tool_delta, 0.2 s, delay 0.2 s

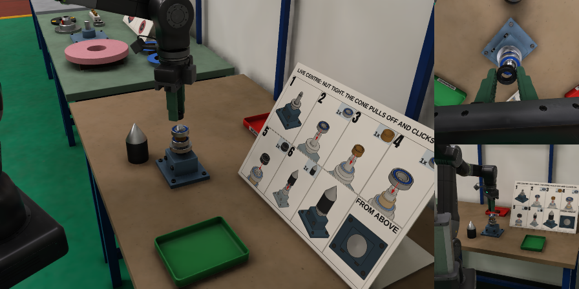R -90 429 860, 0 100 0, 30 0 95, 29. Base. Camera 595, 0 51 86, 100 0 0

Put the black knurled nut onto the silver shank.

R495506516499501480471 B500500500
